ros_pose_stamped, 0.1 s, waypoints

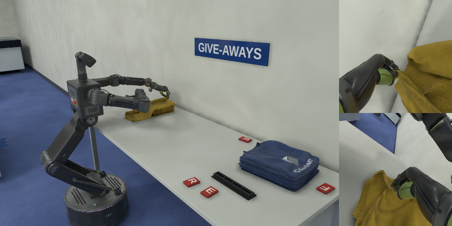R 417 -4 78, 4 18 -98, 17 97 18, 0, tips 12 52 119, 21 56 125, 1 57 126, -13 49 122, -28 52 110. L 763 21 108, 40 6 -91, -73 62 -29, 0, tips 16 -52 119, 23 -59 126, 3 -52 124, -13 -50 122, -28 -53 109. Base. Camera -568 -2020 828, 52 78 -34, 83 -56 -3
right_pose: {position: {x: 0.4174, y: -0.0036, z: 0.0777}, orientation: {x: 0.089, y: 0.992, z: 0.090, w: 0.013}}
right_gripper: {position: 0.0000}
right_thumb: {thumb_x: 0.0120, thumb_y: 0.0518, thumb_z: 0.1188}
right_index: {index_x: 0.0213, index_y: 0.0556, index_z: 0.1255}
right_middle: {middle_x: 0.0014, middle_y: 0.0572, middle_z: 0.1258}
right_ring: {ring_x: -0.0127, ring_y: 0.0493, ring_z: 0.1220}
right_little: {little_x: -0.0278, little_y: 0.0519, little_z: 0.1096}
left_pose: {position: {x: 0.7630, y: 0.0208, z: 0.1075}, orientation: {x: -0.431, y: 0.878, z: -0.065, w: 0.199}}
left_gripper: {position: 0.0000}
left_thumb: {thumb_x: 0.0162, thumb_y: -0.0519, thumb_z: 0.1195}
left_index: {index_x: 0.0231, index_y: -0.0588, index_z: 0.1259}
left_middle: {middle_x: 0.0030, middle_y: -0.0515, middle_z: 0.1237}
left_ring: {ring_x: -0.0128, ring_y: -0.0504, ring_z: 0.1218}
left_little: {little_x: -0.0276, little_y: -0.0525, little_z: 0.1095}
base: {forward: 0.0000, left: 0.0000, turn_left: 0.000}

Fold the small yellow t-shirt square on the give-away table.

right_pose: {position: {x: 0.4166, y: -0.0159, z: 0.0644}, orientation: {x: 0.089, y: 0.991, z: 0.097, w: 0.014}}
right_thumb: {thumb_x: 0.0210, thumb_y: 0.0800, thumb_z: 0.0996}
right_index: {index_x: 0.0196, index_y: 0.0310, index_z: 0.1131}
right_middle: {middle_x: 0.0044, middle_y: 0.0426, middle_z: 0.1185}
right_ring: {ring_x: -0.0127, ring_y: 0.0509, ring_z: 0.1219}
right_little: {little_x: -0.0277, little_y: 0.0528, little_z: 0.1097}
left_pose: {position: {x: 0.7618, y: 0.0128, z: 0.0941}, orientation: {x: -0.429, y: 0.879, z: -0.055, w: 0.202}}
left_thumb: {thumb_x: 0.0207, thumb_y: -0.0805, thumb_z: 0.0995}
left_index: {index_x: 0.0190, index_y: -0.0324, index_z: 0.1133}
left_middle: {middle_x: 0.0046, middle_y: -0.0424, middle_z: 0.1186}
left_ring: {ring_x: -0.0128, ring_y: -0.0507, ring_z: 0.1218}
left_little: {little_x: -0.0275, little_y: -0.0531, little_z: 0.1095}
base: {forward: -0.0002, left: 0.0001, turn_left: 0.000}
